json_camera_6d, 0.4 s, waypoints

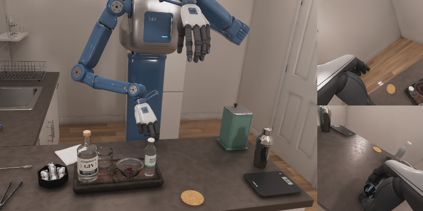R -36 176 1599, 11 91 40, 32 35 -88, 40, tips 21 35 176, 34 96 178, 9 97 178, -14 57 94, -30 56 84. L 111 -216 1161, -7 93 36, -23 -36 90, 136, tips 21 15 175, 30 -149 177, 6 -149 178, -18 -150 173, -40 -147 146. Camera 797, 7 -93 -35
{"right": {"position": [-0.036, 0.176, 1.599], "rotation": [0.941, -0.225, 0.253, 0.320, 0.353, -0.879], "gripper": 0.040, "thumb": [0.021, 0.035, 0.176], "index": [0.034, 0.096, 0.178], "middle": [0.009, 0.097, 0.178], "ring": [-0.014, 0.057, 0.094], "little": [-0.030, 0.056, 0.084]}, "left": {"position": [0.111, -0.216, 1.161], "rotation": [-0.971, 0.021, -0.237, -0.228, -0.361, 0.904], "gripper": 0.136, "thumb": [0.021, 0.015, 0.175], "index": [0.030, -0.149, 0.177], "middle": [0.006, -0.149, 0.178], "ring": [-0.018, -0.150, 0.173], "little": [-0.040, -0.147, 0.146]}}

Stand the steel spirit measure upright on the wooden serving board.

{"right": {"position": [-0.036, 0.176, 1.599], "rotation": [0.941, -0.225, 0.253, 0.320, 0.353, -0.879], "gripper": 0.034, "thumb": [0.021, 0.036, 0.177], "index": [0.034, 0.094, 0.177], "middle": [0.009, 0.093, 0.178], "ring": [-0.014, 0.058, 0.094], "little": [-0.030, 0.056, 0.085]}, "left": {"position": [0.111, -0.216, 1.161], "rotation": [-0.971, 0.020, -0.237, -0.228, -0.361, 0.904], "gripper": 0.136, "thumb": [0.021, 0.015, 0.175], "index": [0.030, -0.149, 0.177], "middle": [0.006, -0.149, 0.178], "ring": [-0.018, -0.150, 0.173], "little": [-0.040, -0.147, 0.146]}}
